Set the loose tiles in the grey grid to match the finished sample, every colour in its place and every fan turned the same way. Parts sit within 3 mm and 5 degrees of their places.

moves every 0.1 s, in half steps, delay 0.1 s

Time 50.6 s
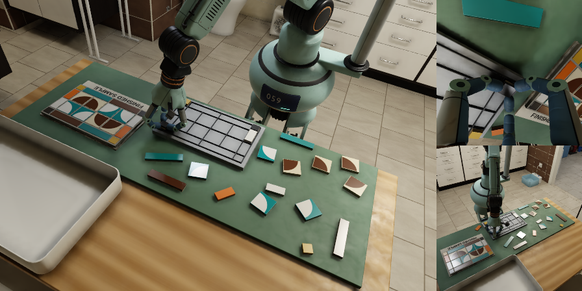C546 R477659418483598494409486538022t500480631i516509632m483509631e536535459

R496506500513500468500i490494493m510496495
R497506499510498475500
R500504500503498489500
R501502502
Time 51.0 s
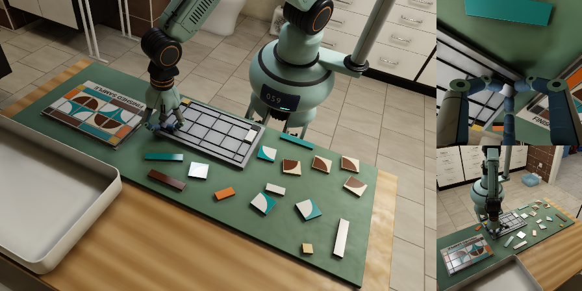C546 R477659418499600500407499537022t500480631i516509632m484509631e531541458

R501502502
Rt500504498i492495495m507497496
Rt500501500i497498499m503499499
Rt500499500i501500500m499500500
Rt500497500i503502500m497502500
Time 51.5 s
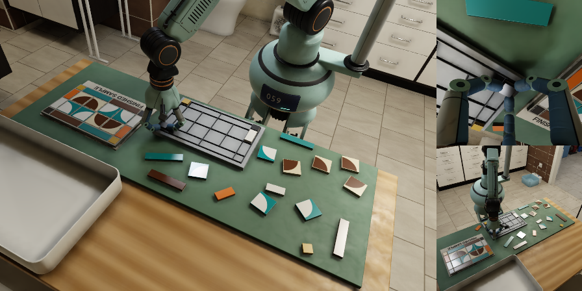C546 R477659418499600500407499537023t500480632i517509632m483510632e531541458

Rt500495500i504503500m496503500
Rt500492500i507505500m493504500
Rt500494501i508506501m492504501
Rt500497501i508505502m492504502
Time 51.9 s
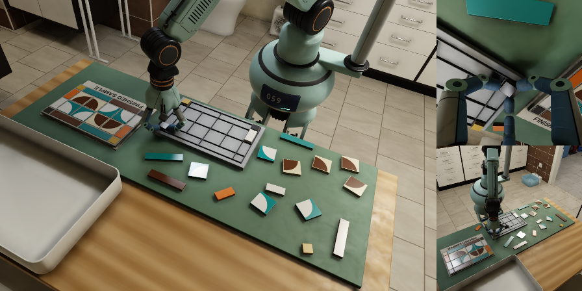C546 R477659418499600500407499537035t500473632i521512631m479512631e531541458

Ri503502501
Ri499500500m495503502
Ri498499500
R500500500m496502502
R500496500m497502503
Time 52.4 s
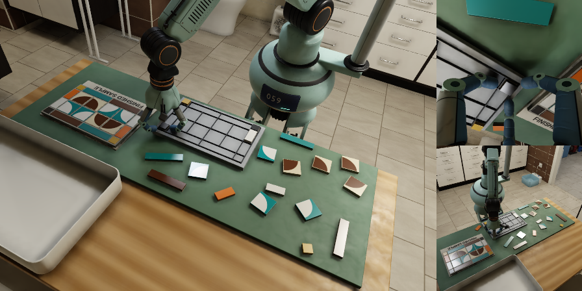C546 R477659418499600500407499537042t500472633i525515632m474515631e531541458

R500486500
R500480500m500501502
R500484500m503499499
Rm504498499
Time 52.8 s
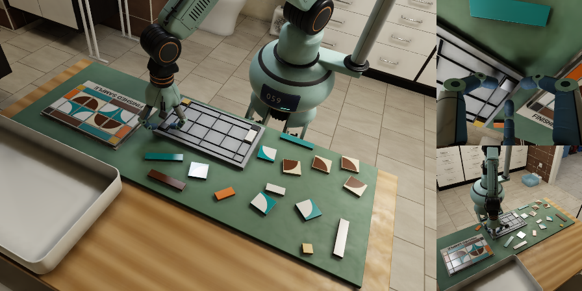C546 R477657418499600500407499537044t500472633i525514633m472516634e532539458

hold
hold
R500494512500512500500t500498500i502501500m499500499
R499490529500526500500
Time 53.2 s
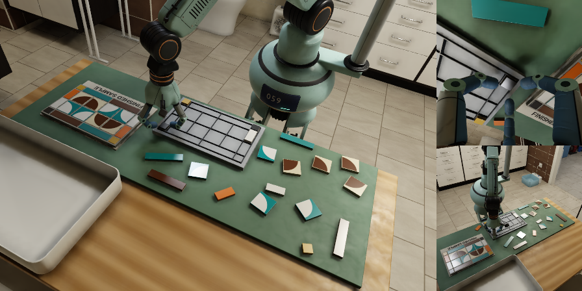C546 R477656418499600500407499537041t500472633i525514633m475515633e532539459

R499492552500546500500t500498500
R499498575500566500500
R498500593500576500500
R500500603500580500500
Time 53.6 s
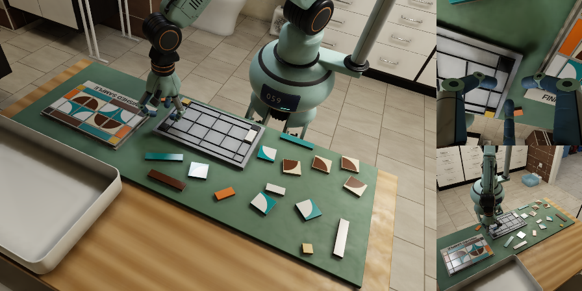C546 R477654428499600500424499565045t500469633i526515633m474515632e533535464

R499502597500576500500
R499506585500572500500
R500518561500554500500
R500526535500532500500
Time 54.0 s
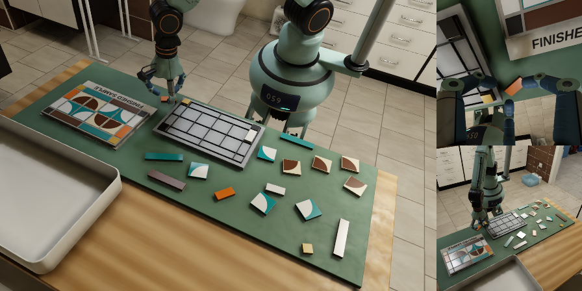C546 R476655449500600500473500596045t500469633i527515633m474515632e533530472

R499518514502514499500
hold
hold
hold
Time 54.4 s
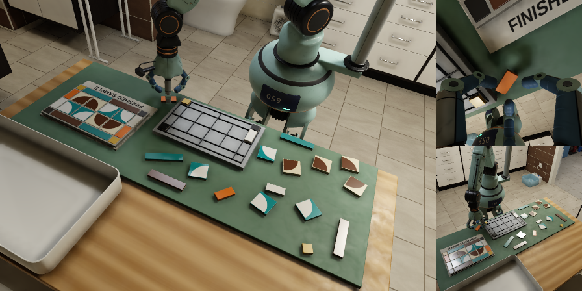C546 R476659454500600500488500599045t500469633i527515633m474515632e531531474

R500514500500502500500
R498528501
R498526501
R500514500
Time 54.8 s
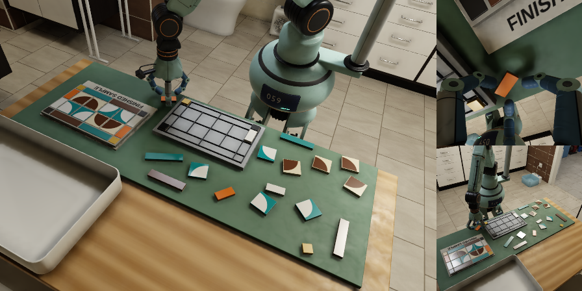C546 R476662454500600500489500599045t500469633i527515633m474515632e529533473

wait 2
R500502500
hold
Rt500503500i496498500m504498500
R500498500
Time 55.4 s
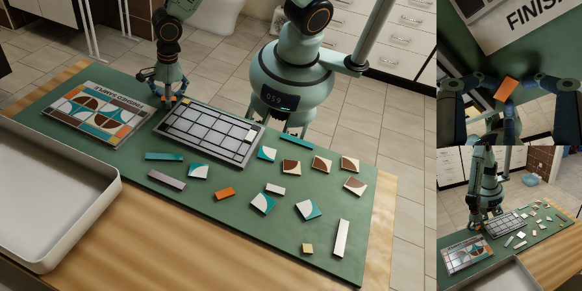C546 R476663454500600500489500599045t500469633i527515632m474515632e529533472

R500496500t500504500
Rt500505500i496498500m504498500
Rt500505500i496497500m504498500
Rm504498500
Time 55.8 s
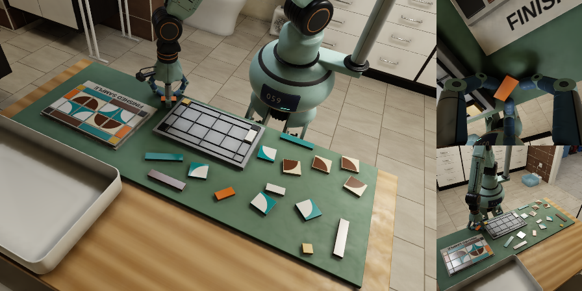C546 R476663454500600500489500599036t500474633i523513632m478513632e529533473

Rt500498500i496497500m504497500
Ri496497500m499500500
Ri496497500
Rt500502499i499499499m502499499
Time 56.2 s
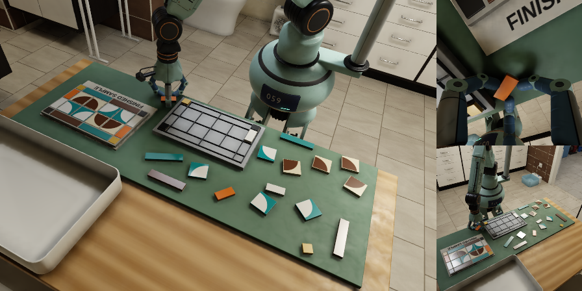C546 R476663454500600500489500599030t500474633i519511633m481511633e529533473

Rt500505498i497498497m506497497
Rt500507498i495497496m508495496
Ri494497496
Rt500506498i494496497m505496498
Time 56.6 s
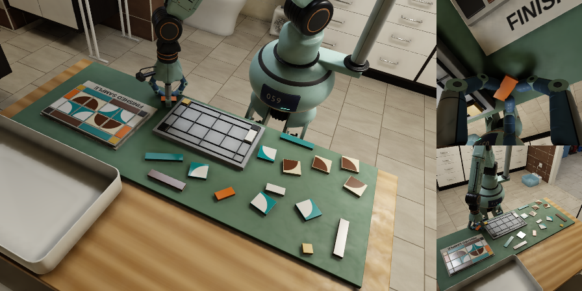C546 R476663454500600500489500599025t500476632i516510631m485510631e529533473

Ri496495497
Rt500506497i498495498
Rm502495498
hold
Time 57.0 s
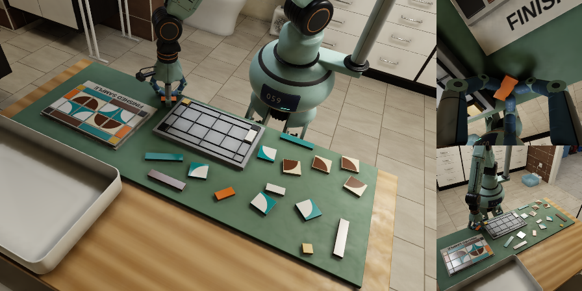C546 R476663454500600500489500599023t500476632i514510631m486510631e529533473

hold
R500496500
R500490500
R500482500t500506497i499494499
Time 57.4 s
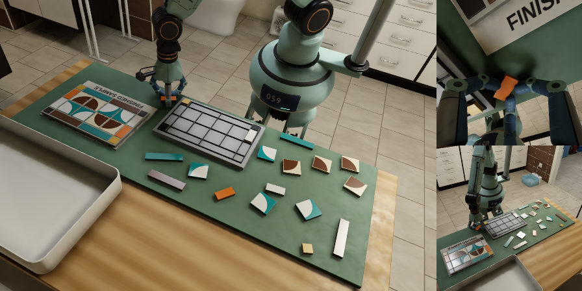C546 R476662454500600500489500599023t500476632i513510631m486510631e530533473

R500474500500498500500
R502466496500490500500
R507464489497478499500
R514470477494458499500
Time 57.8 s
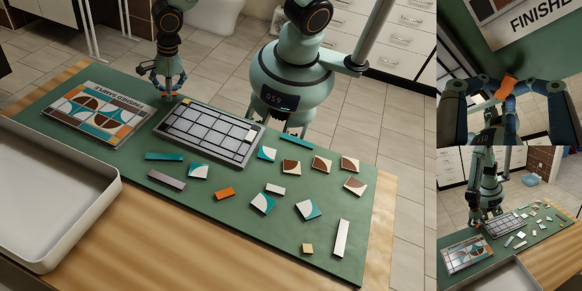C546 R477656454500600500484500599023t500476632i514510631m486510631e532530474

R518480468494438499500
R523490460493428500500
R524496455490424499500i500494498m501495498
R523500458491426501500
